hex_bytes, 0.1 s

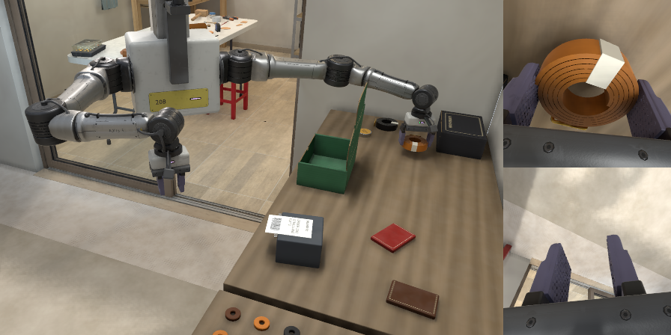R -194 605 963, 0 100 -1, -94 0 -35, 40. L 621 682 1439, 0 100 0, -99 0 11, 87. Base. Camera 739, 1 49 87, 100 -3 0

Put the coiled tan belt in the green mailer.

8008008008008008009357C98C773680080080020B800800800
